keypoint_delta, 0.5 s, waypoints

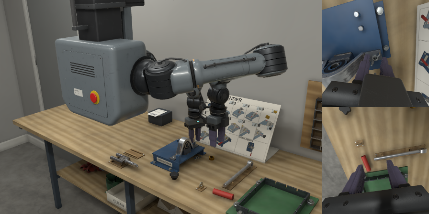R 220 608 1253, 0 100 0, 66 0 75, 52. L 153 733 1539, 0 100 0, 91 0 42, 27. Base. Camera 818, -1 34 94, 100 3 0

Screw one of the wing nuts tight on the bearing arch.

R499501500 L500498500455500527545500473 B500500500
